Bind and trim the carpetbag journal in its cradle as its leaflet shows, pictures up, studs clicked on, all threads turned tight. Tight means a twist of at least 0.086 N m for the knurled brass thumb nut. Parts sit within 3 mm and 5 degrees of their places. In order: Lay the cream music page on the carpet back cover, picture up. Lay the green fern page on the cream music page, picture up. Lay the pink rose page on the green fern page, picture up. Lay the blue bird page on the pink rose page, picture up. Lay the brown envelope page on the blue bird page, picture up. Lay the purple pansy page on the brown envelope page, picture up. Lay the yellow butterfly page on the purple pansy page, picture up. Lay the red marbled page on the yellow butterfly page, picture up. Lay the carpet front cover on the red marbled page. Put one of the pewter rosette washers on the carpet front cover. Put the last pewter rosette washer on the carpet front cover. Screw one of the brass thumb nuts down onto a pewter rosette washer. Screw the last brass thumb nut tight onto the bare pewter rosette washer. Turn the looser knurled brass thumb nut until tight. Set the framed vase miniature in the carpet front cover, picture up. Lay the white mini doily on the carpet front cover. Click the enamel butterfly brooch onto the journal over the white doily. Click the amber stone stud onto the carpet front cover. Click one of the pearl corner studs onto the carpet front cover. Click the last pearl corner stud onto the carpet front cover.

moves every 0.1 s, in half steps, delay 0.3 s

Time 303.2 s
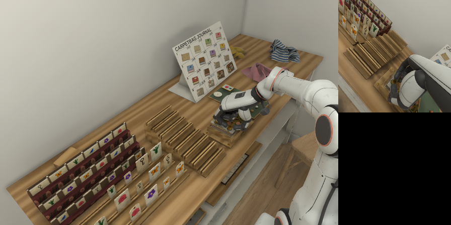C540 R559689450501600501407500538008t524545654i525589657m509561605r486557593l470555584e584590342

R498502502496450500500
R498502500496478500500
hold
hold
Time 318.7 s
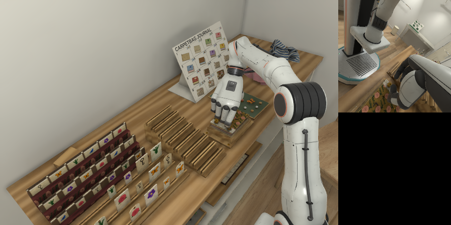C540 R557680450499600500457500410010t525544655i525589657m509562605r486557594l470555584e578603380

Rt500500501i500501502
Rt500493509i499512513m499500512
Rt500475520i500531521m498517545
Rt499457520i504547517m497547565
Rt500453511i508540507m499578555
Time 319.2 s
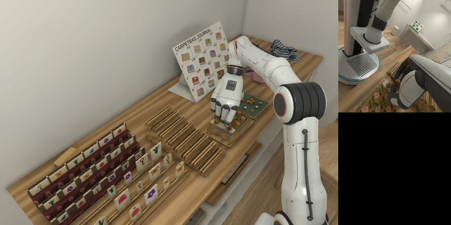C540 R557680450500600500457500410010t525544655i525590657m509562605r486557594l470555584e578603380

Rt498467501i507525499m501563525
Rt498485498i505510498m503540504
Rt498494498m502516499
hold
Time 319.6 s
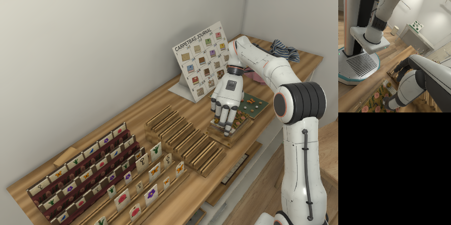C540 R557680450500600500457500410101t524501678i528639679m506608674r486557594l470555584e578603380

hold
hold
hold
hold
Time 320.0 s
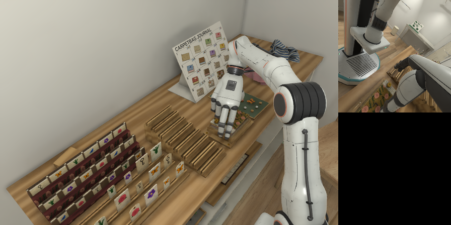C540 R557680450500600500457500410136t522485676i533649677m509648678r486557594l470555584e578603380

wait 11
R500498498500498500500t499503501i500497501m500499500
R500498498500488500500t499511501i500492501m500493500
R498498498500474500500t500516501i500486501m500488500
R498500500500454498500t500513500i501489500m500487500
R498500500500438498500t500511500i501490500m500487501
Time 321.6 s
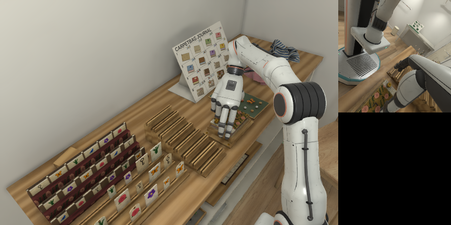C540 R557680450500600500459500409136t521486676i533647678m509648678r486557594l470555584e578603380

R498500498500424498500t500512500i500489500m500488500
R498500498500412498500t500515500i500489500m500488500
R498500498500408498500t500513500i500489500m500488500
R498500496498404498500t500510500i500489500m500488500
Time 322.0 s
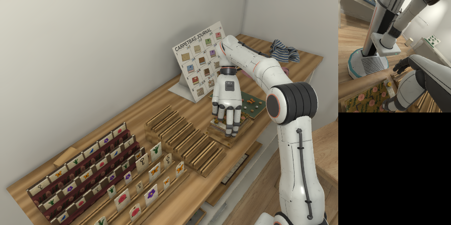C540 R557680450499600501496501400106t521504677i534631678m509631678r486557594l470555584e574604382

R498498496500400496500t500509500i500489500m500488500
R498498496500400496500t500509500i500488500m500488500
R501496494500400498500t500509500i500488500m500488500
R502498496502402498500t500509500i500487500m500488500
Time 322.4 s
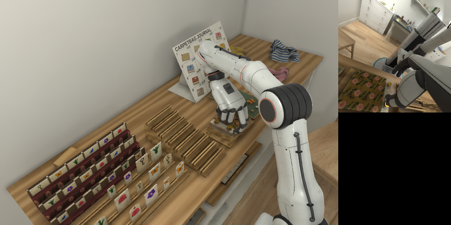C540 R556680450499600500563501422075t521520677i534616678m509615678r486557594l470555584e568602378

R502498496502402498500t500509500i500487500m500488500
R501496494502402500500t500509500i500487500m500488500
R501496494502402500500t500510500i500493500m500489500
R503496494502400500500t500510500i500493500m500494500
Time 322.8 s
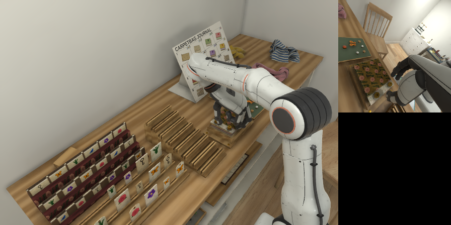C540 R556681449500600499599500487048t521531677i534600678m509600678r486557594l470555584e569595362

R502498496502400500500t500502499i500496499m500498499
R502498496504402502500t501511497i499491498m500493498r500500497l500501498
R502498496504412502500t500502500i500499500m500499500r499500500l500500501
R502496496504428502500t500506499i499497499m500498499r500500499l501500500
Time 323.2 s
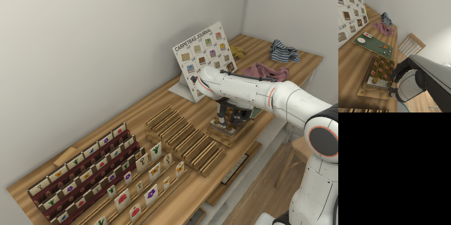C540 R557681449500600498581501559024t521543677i534589679m509588678r486557594l470555584e579590341

R504498498504436502500t499495502i500503501m500503501r500500502l500500502
R504498498504442502500t500498501
R504496498502452502500t500498501
R502496500502460504500
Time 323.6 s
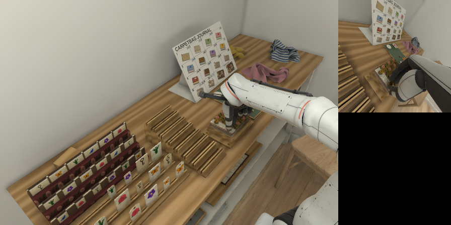C540 R557681448501600498531501595016t522548675i533584677m509585677r486557593l470555584e588590324

R502498500502460504500l501500500
R502498500502460502500
R502498502502460502500
R502500502502460502500
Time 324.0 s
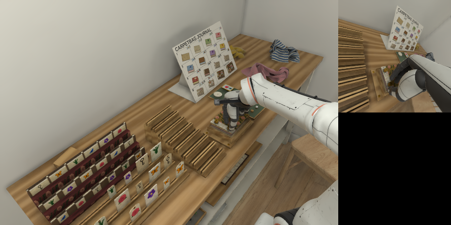C540 R557680448501600499495501600020t521545677i533586678m509587678r486557594l469556585e588591319

R504500500500460502500
R502498500500460502500
R502498502500458502500
R502500502500452502500
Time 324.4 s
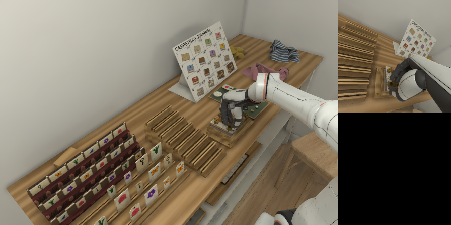C540 R558681448501600500464501593020t521545677i533586678m509587678r486557594l470556585e585591319

R502500502500446504500
R502498502500452504500
R502498502500464502500
R502500500498478502500
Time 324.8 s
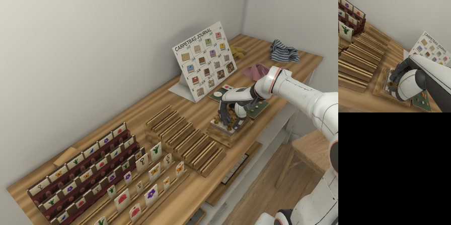C540 R558680448501600500434500575020t521545677i533586678m509587678r486557594l470556585e584590325

hold
hold
hold
hold
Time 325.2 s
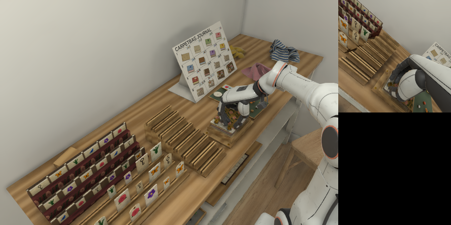C540 R558680449500600500418500557020t521545677i533586678m509587678r486557594l470556585e583589334

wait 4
R500506500
R498514500
R498522500500500498500
R500522500
R500516500
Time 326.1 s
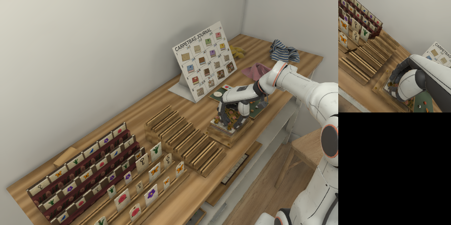C540 R558681449500600500418500558020t521545677i533586678m509587678r486557594l470556585e584589335

R500508500
hold
Ri501501500
Ri501502500
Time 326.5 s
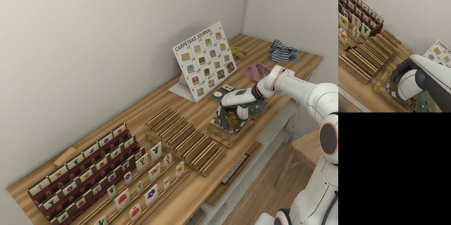C540 R558685449500600500418500558020t521545677i533586678m509587678r486557594l470556585e584589336

hold
Rt500503500i500498500m500497500
R500500498t500505500i500497500m500495500
R500498498t500505500i500496500
Rt500505500i500496500m500495500
Rt500504500i500496500m500495500
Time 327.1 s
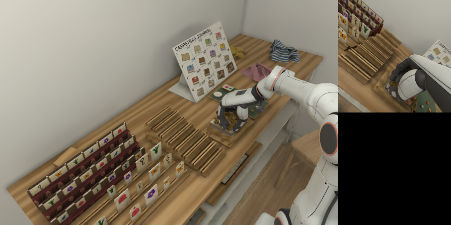C540 R558685449500600500418500558018t522547677i534586678m509585678r486557594l470556585e584589336

R500498500500502500500t500504500i500496500m501500500
R500500498500506500500t500501499i499500500m500499499
R500500498500516500500t501514495i498495498m500493496r500500498l500500498
R500500498500528500500t502523491i497490496m499487494r500500496l501500496
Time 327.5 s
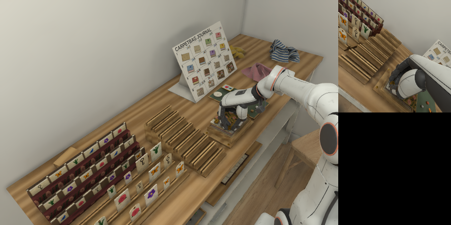C540 R558685449500600500418500558008t522552677i534581678m509581679r486557594l470556585e584589336

R500500498500540500500t503526490i498488495m499485493r500500496
R500500498500548500500t504528489i498487495m499483492r500500496l501501496
R500500498500548498500t505531487i498487495m498481491r500500496l501501496
R502500498500544498500t506533486m498480490r500500496
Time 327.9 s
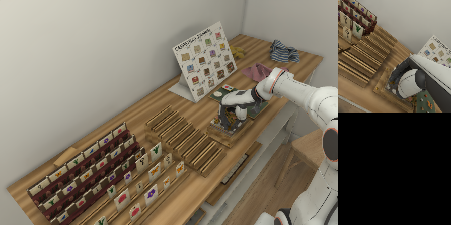C540 R558685449500600499429500570006t521554676i533580677m509582678r486557591l470556582e583589332

R502500498500544498500m498479490r500501496l500501497
R500500500500542498500m500482491r500501496l500501497
R498500500500540498500
R498500500500540498500t509531487m499481490r499501496l500501497
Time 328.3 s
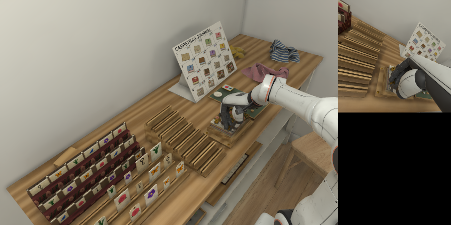C540 R558685448499600499458500591002t519556675i534578677m508581678r486557586l470557578e584590324

R500500500498540500500
R500500500498540500500t512530487m499480489r499501497l500501498
R500500500498542500500r500502498
R500500502498544498500
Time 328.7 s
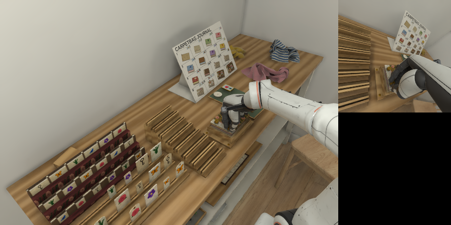C540 R557685448500600500487500599001t516556675i534576676m508582679r486558582l469558574e586591319

R500500502498550498500t512527489i497491496m500481490r500502499l500500499
R500500502498558500500t513530487i497489495m499479489
R500502502498564500500
R500502500498564498500t514531487
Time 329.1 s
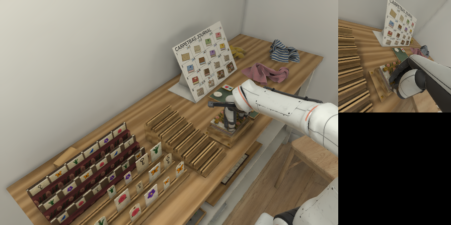C540 R557685448500600500519500598001t517557675i534577676m508582678r486560580l469559573e588590321

R500502502498552498500i496488495m501484491
R500502502498538500500
R502502504498522500500t506529487m501495498
hold
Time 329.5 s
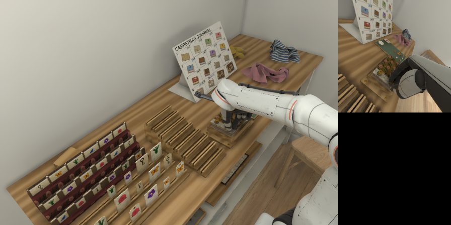C540 R557685448500600501561499579000t519557675i535578677m507574675r486561579l469559572e586589329

R504500504
Rt507530487i495484494m500495498
hold
hold
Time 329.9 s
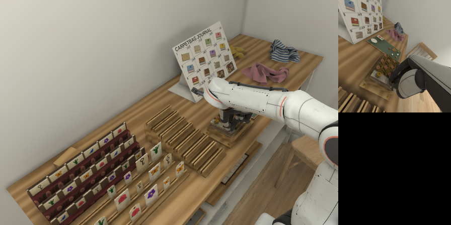C540 R557685448501600501571499571000t519559674i535579677m508568672r486561579l469559572e583589334

Rt506521492i497488496m500500499r500499502l501499502
Rt504503499i498498499m501511503r500499505l501499505
Rt503489502i500506500m501516504r500497512l502496508
Rt503486502i499508500m501518505l501498506
Rt502486502i499507500m501523508r500500505
Rt500493501m501522507r500500503l500500502
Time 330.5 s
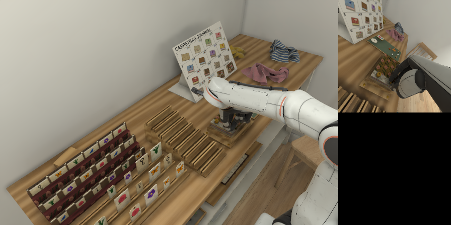C540 R556685448501600501571499571000t518559675i535580678m508568672r486560582l469558574e583589334

Rt500499500i500501500m500506501r500500503l500500502
Ri500499500m500498499l500500502
Rt500502500m500495499l501500503
Rm500496500
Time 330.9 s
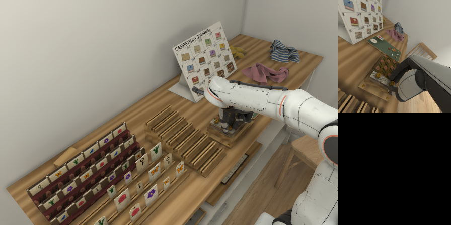C540 R557685449501600501571499571025t521544677i534589678m509591679r486558591l470556581e583589335

Rm500498500
hold
hold
R500500500500496500500
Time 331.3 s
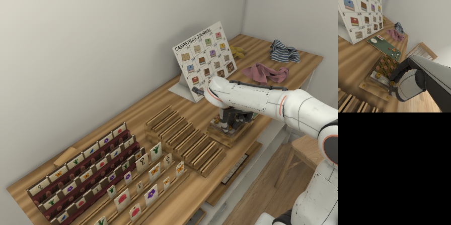C540 R557685449501600500571499571022t521545677i534588678m509589678r486558594l470556584e583589335

R500500500500488500500
R502498498500474502500
R502498498500458502500
R502498498500448500500
R502496498500440500500
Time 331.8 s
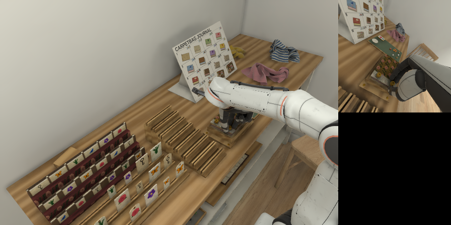C540 R557685449501600500568499574021t521545677i534588678m509588678r486558594l470556584e584589334

R502496498500438502500
R502496498502446502500
R504498498502456502500
R502496500502460502500
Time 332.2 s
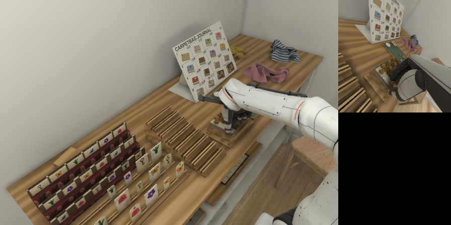C540 R557685449501600499535501594021t521545677i534588678m509588678r486558594l470556584e587590325

R502498500502462502500
R502498500502462502500
R502498500500462502500
R502498500500460502500
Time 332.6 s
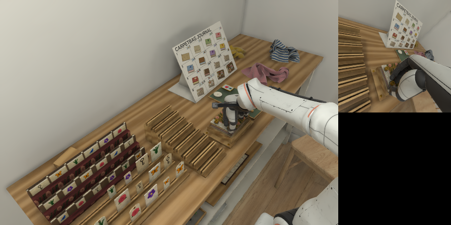C540 R557685448501600499499501600021t521545677i534588678m509588678r486558594l470556584e587590320

R502500500500460502500
R502498500500462502500
R502498502500460502500
R502498502500454502500
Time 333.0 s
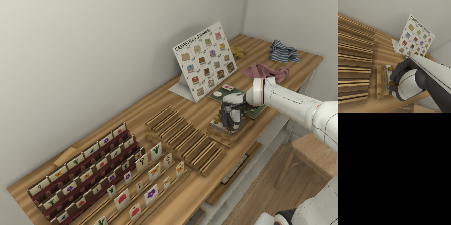C540 R558685448501600499470501595021t521545677i534588678m509588678r486558594l470556584e585590321

R502498502500450502500
R500498500500448502500
R500500502498442502500
R502500502498432502500
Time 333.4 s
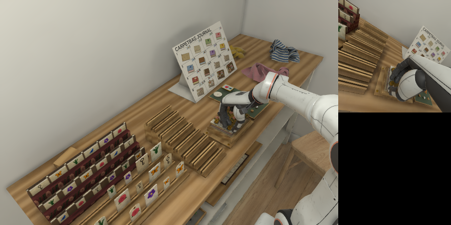C540 R558684449501600500441500581021t521545677i534588678m509588678r486558594l470556584e584590326

R502500502498424502500
R500498502498416502500
R500500504496412500500
R500500504496424500500
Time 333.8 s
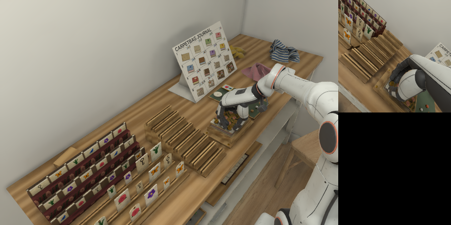C540 R558684449501600501412500547021t521545677i534588678m509588678r486558594l470556584e584589339

R500500502496446500500
R500500500496470500500
hold
R500500498
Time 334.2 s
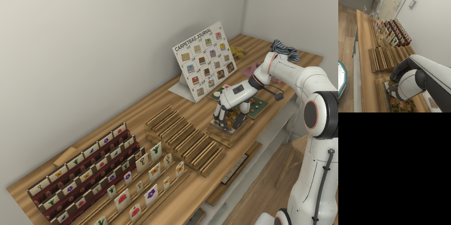C540 R558684450500600502401501487021t521545677i534588678m509588678r486558594l470556584e585593358

hold
hold
R500500498
R500502496
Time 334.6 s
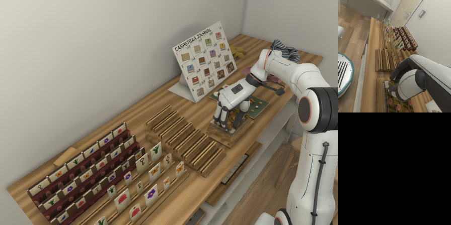C540 R558684450500600501403500474021t521545677i534588678m509588678r486558594l470556584e584594363

R502504496
R502504498
R500504498
R498504498
hold
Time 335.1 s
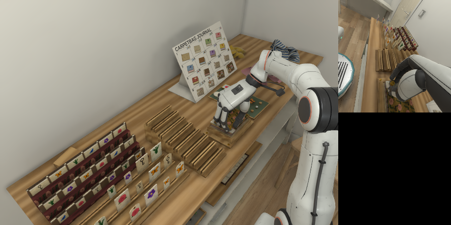C540 R559685450500600500403500475021t521545677i534588678m509588678r486558594l470556584e585594363

R500502498
R500502498498500502500
hold
hold
R500500498t500503500i500498500m500497500
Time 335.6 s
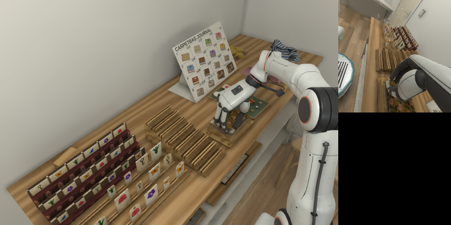C540 R559685449501600500403501475021t521545677i534588678m509588678r486558594l470556584e585594363

R500498498t500506500i500495500m500495500
Rm500495500
Rt500506500i500495500m500495500
R500498498500502500500t500505500i500495500m500499500
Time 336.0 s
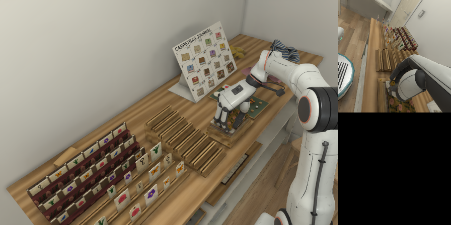C540 R559685449500600499403500475019t521546677i534587678m509586678r486558594l470556584e585594364

R500498498500506500500t500505500i500495500
R500500498500516500500t500500499i500495500
R500500498502530500500t501508497i499497499m500495498r500500499
R500498496502546500500t503521492i498492496m499488495r500500496l500500497
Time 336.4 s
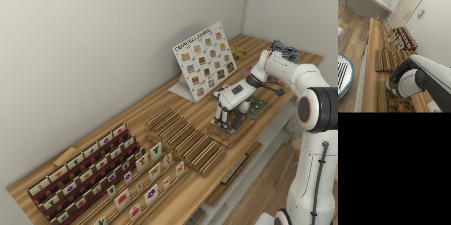C540 R558685449500600499403500476008t521553677i534581678m509583679r486558594l470556584e585594364

R500498496502558500500t504533486i496486493m499483492l501500496
R500498498502552500500t506536485i497485494m499481491r500500496
R502498498502538500500i497487495r500500496l501501496
R502500498502520498500t509534486m498480490r500500496
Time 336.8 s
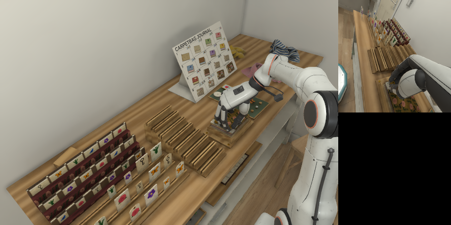C540 R558685449500600499400500502005t520554676i534578677m509583678r486558591l470556583e585592357

Rm498478489r500501496l500501497
Rr499501496l500501497
R500500502
Rt505524490i497492496m498483492r500500498l500500498
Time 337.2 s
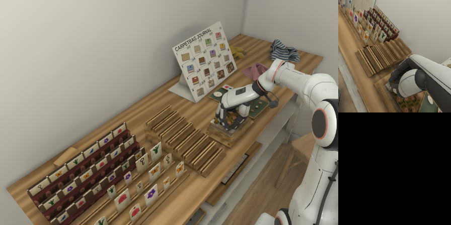C540 R558685449499600500403499526002t518556676i533575677m509584679r486557587l470557578e584590347

Rt501509497i499497499m499494498r500500501l500500501
Rt500499500i500501500m500501500
Rt500499500i500501500m501502500r500500502l501500502
Rt500498500i500502500m500503500
R500498502500500500500t500498500i500502500m500503500
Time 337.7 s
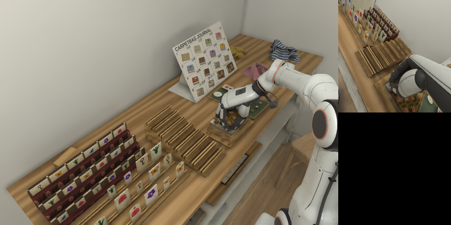C540 R558685448499600500403499526002t521556676i533576677m509584679r486558583l469557575e584590347

Rt500493500i500506500m500506500r500500501l500499501
Rt500492500i500510500r500500503l500498503
Ri500510500m500502499r500498504l501498504
Ri500506501m500498499r500498504l501498504
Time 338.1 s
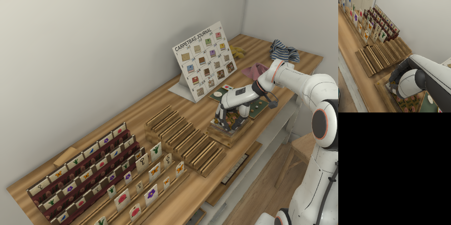C540 R559685449500600500404500526008t521554676i534578677m509587679r486558585l470557577e584590347

Rt501499500i500501501m500497499r500500503l500500503
Ri500498501r500500503l500500502
Rl500501502
Rm500499500r499500502
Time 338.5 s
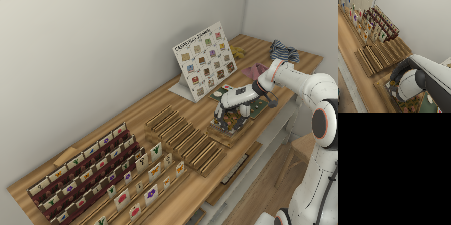C540 R559685449500600500403500526023t520546676i534589677m509590678r486556590l470555581e584590347

hold
Rm500499500r500501501
R500494500t500502500i499498500r500501500
R498488502500496500500t500500501i499500500
R491484507500484500500t500502500i500498500m500499500
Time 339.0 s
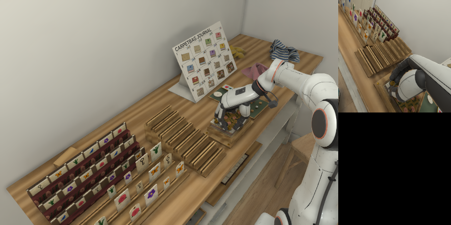C540 R559685449500600500403500526021t521546676i534587678m509588678r486556593l470555584e584590347

R483482514500470500500t500499500i500501500r500500501
R473484526498450500500
R465488533498434500500i500501500
R460496536498428500500m500501500
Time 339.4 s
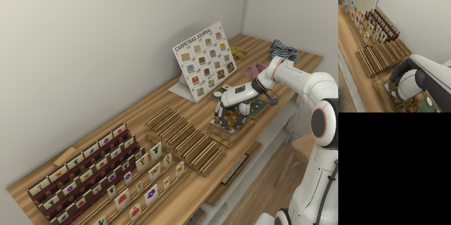C540 R558683450500600500402500521019t521546677i533586678m509587678r486557593l470556584e584591349

R463500535498432500500
R471502525498450500500
R480500516498468500500
R491498507500484500500
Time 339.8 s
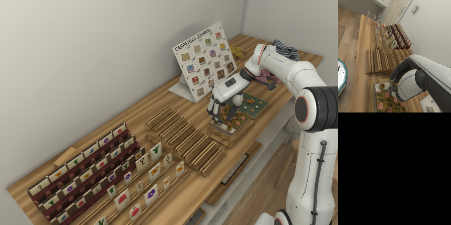C540 R551680456500600500403500476020t521546676i533587678m509587678r486557594l470556584e583596368

hold
hold
hold
hold
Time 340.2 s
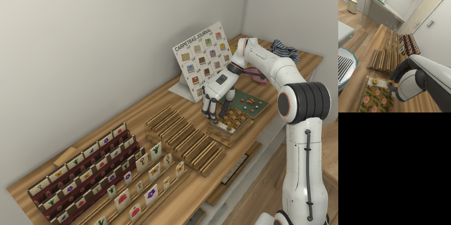C540 R546681461500600500413500450020t521546676i533587678m509588678r486557594l470556584e580602379

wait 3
R500506498
R498514498
R498520496
R500522496
R500516498
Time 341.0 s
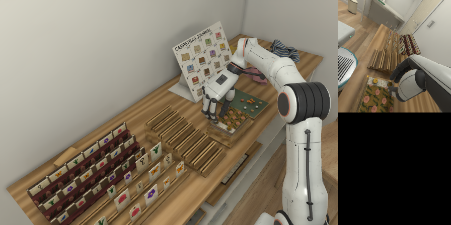C540 R546681461500600500413500450020t521546676i533587678m509587678r486557594l470556584e580602380

R500506500500500502500
R500502498
hold
hold
